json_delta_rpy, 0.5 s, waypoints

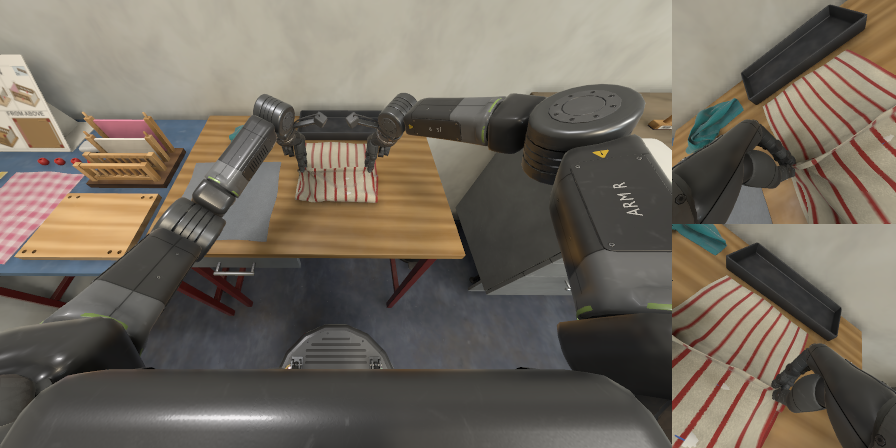R 635 -110 852, -20 9 -98, 98 0 -20, 0, tips 16 37 126, 25 49 125, 8 48 126, -10 43 56, -22 42 51. L 635 107 854, -20 -9 -98, -98 0 20, 0, tips 15 -37 126, 23 -49 125, 8 -50 126, -10 -43 56, -22 -42 51. Base. Head 0 54. Camera 90 0 1358, 54 0 -84, 0 -100 0

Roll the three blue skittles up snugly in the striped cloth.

{"right": {"position": {"x": 4.3, "y": -0.1, "z": 0.4}, "rotation": {"roll": 0.0, "pitch": 0.5, "yaw": 0.0}, "thumb": {"thumb_x": 0.2, "thumb_y": 19.2, "thumb_z": -6.8}, "index": {"index_x": -3.8, "index_y": -9.1, "index_z": -3.7}, "middle": {"middle_x": -2.3, "middle_y": -7.9, "middle_z": -4.7}, "ring": {"ring_x": 0.1, "ring_y": -0.4, "ring_z": 0.1}, "little": {"little_x": 0.5, "little_y": -0.2, "little_z": 0.2}}, "left": {"position": {"x": 4.1, "y": -0.2, "z": -0.5}, "rotation": {"roll": 0.0, "pitch": 0.6, "yaw": 0.0}, "thumb": {"thumb_x": 1.3, "thumb_y": -21.4, "thumb_z": -7.7}, "index": {"index_x": -1.8, "index_y": 6.4, "index_z": -2.6}, "middle": {"middle_x": -2.4, "middle_y": 9.5, "middle_z": -4.8}, "ring": {"ring_x": -0.4, "ring_y": 0.4, "ring_z": -0.1}, "little": {"little_x": 0.8, "little_y": 0.8, "little_z": 0.9}}, "base": {"forward": 0.2, "left": 0.0, "turn_left": 0.0}}
